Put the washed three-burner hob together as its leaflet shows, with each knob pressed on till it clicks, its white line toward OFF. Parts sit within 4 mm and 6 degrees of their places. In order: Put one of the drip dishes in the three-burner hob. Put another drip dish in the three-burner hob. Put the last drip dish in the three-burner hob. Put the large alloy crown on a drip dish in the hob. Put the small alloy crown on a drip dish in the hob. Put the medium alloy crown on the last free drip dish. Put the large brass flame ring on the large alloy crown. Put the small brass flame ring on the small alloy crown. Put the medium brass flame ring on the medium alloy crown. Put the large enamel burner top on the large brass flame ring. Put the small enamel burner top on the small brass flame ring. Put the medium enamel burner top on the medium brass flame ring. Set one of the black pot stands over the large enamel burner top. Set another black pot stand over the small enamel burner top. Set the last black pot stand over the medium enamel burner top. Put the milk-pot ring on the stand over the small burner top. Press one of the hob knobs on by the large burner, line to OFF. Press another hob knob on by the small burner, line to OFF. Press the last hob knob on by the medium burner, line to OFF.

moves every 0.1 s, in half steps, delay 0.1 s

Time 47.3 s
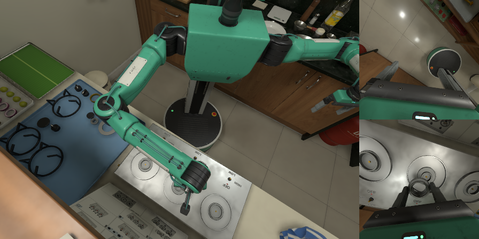C562 R524680265500600501401500513058e456630323 L678651344500600501400500506110e717626422

R584496433498520500500
R582496434496518499500
R573498441496516499500
R561498449498514500500
R542498464498510500500
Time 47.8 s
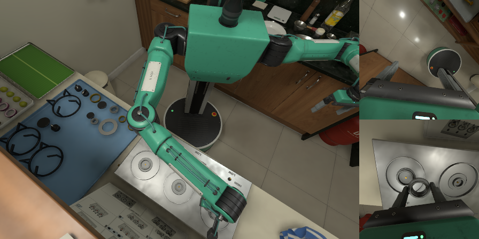C562 R546680248500600501404499530058e485629316 L678651344500600501400500506110e717627422

R526498476498506500500
R510498487
hold
R498498502498500500500
R497498504
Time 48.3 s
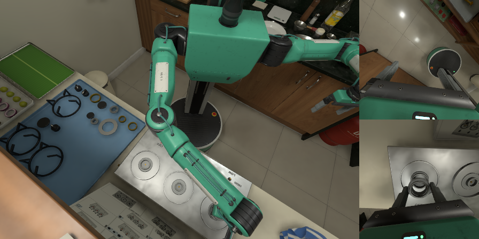C562 R552680243500600500406500533058e492628315 L678651344500600501400500506110e717627422

R497498504
R497500504
R495514503
R493528503
R493528503e504512501
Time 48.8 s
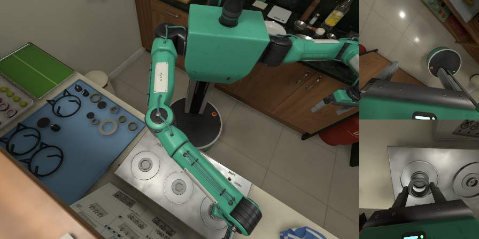C562 R552683243500600500406500533058e492630315 L678651344500600501400500506110e717627422

R498520502e506502501
R499514504e508502499
R497512504e508510499
R498510502
R498510502
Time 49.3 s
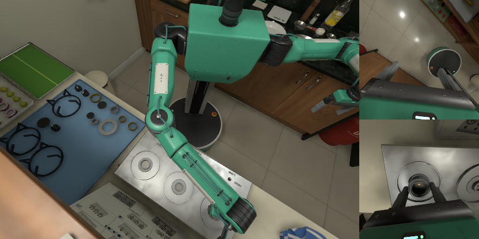C562 R551688243500600500406500533058e492631316 L678651344500600501400500506110e717626423

R499506504
R497502504
hold
hold
R497498504500500500515
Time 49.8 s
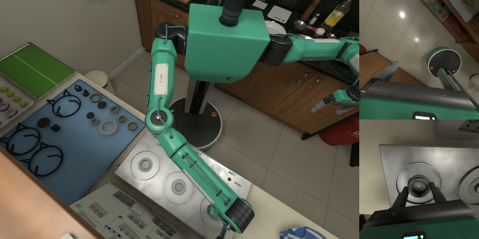C562 R551689243500600500406500533058e492632316 L678651344500600501400500506110e717626423

hold
hold
R498498502
R498490502
R497478504
R488462510500498500500
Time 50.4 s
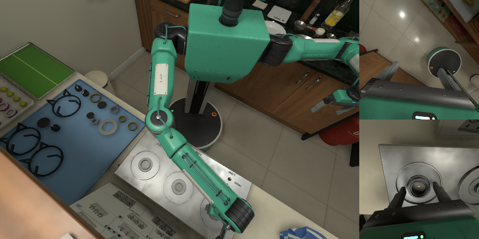C562 R551689243500600500406500533073e491631316 L678651344500600501400500506110e717626423

R472452522500496500500
R447458538500492500500
R424472554500486500500e396496513
R408486564502482500480e383498523
R404494567502482498500e384500529
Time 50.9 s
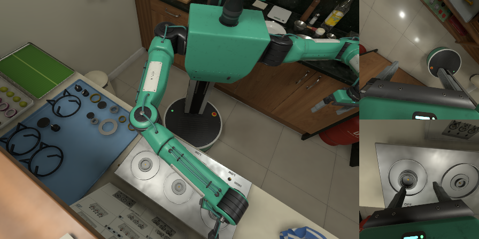C562 R539679252500600499403500526073e469629319 L678651344500600501400500506110e717626423

R405500570502482498500
R405502570502482500500
R405502570502482500500
R404504567502482500500
R404504567502482500500
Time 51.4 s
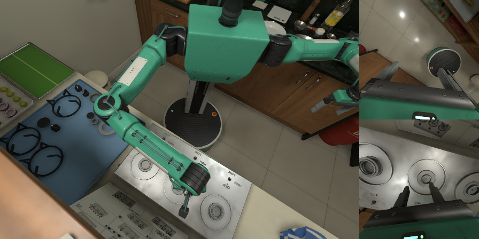C562 R514679270500600499400500510053e440631331 L678651344500600501400500506110e717627422

R405504570502482500500e412498565
R405504570502482500500
R403504569502482500500
R404504567502482498500
R406504568502482498500
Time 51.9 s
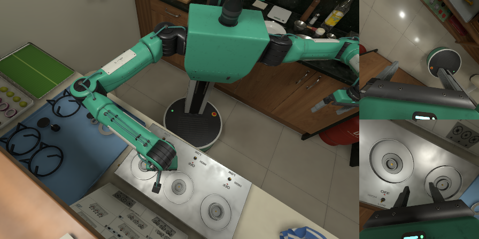C562 R489680287500600499400500493053e417631351 L678651344500600501400500506110e717626423

R406504568502482500500
R406504568502482500500e440488591
R406504568502482500500
R405502570500482500500
R405504570500484500500
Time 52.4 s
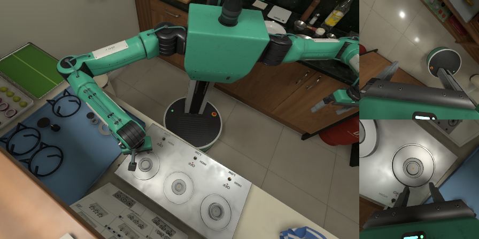C562 R464682304500600500403500476053e401628377 L678651344500600501400500506110e717626422

R406508568502484500500
R408514566502482500500
R408518566500482500500
R410520566500482500500
R410522566500484500500
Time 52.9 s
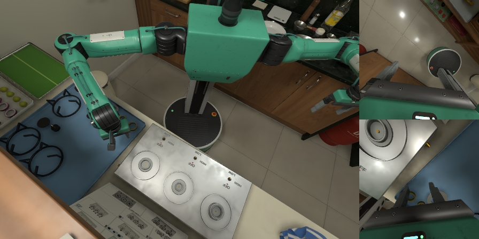C562 R440685322500600500408500461053e394625406 L678651344500600501400500506110e717626422

R410522566500484500500
R408522566502484500500
R408522566502482500500
R408522566500482500500
R415520561500484500500e509486570
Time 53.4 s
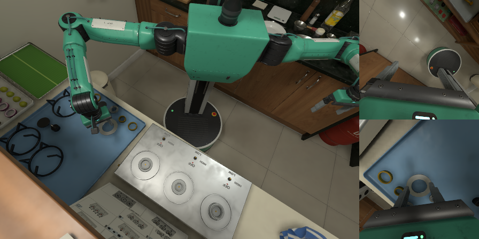C562 R415691339501600500415501447053e394619430 L678651344500600501400500506110e717626422

R426518555500486502500e511490557
R444514542500490502500
R460510532500492500500
R477504518
hold
